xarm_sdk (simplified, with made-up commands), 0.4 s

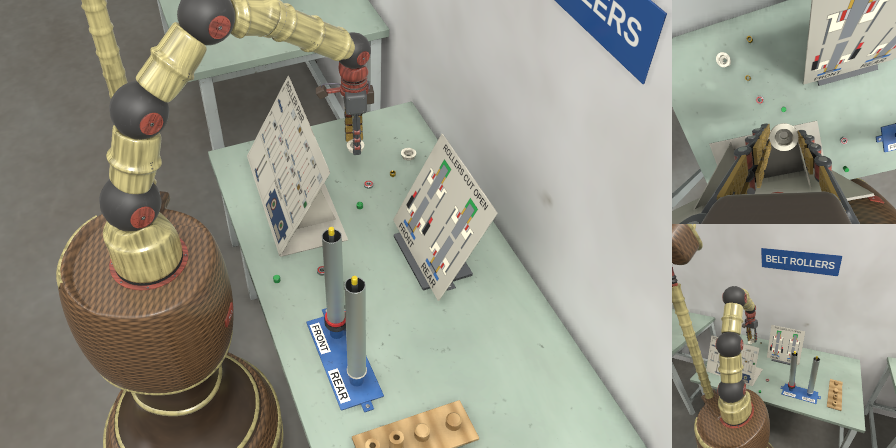R 457 430 249, 0 1 -100, 27 -96 -1, 43. Base. Camera 691 -1049 1539, -13 67 -73, 99 16 -3
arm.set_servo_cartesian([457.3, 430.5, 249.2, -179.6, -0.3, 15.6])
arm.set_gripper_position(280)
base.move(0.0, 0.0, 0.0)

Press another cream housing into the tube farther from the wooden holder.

arm.set_servo_cartesian([466.4, 348.6, 312.8, -180.3, -0.3, 19.3])
arm.set_gripper_position(206)
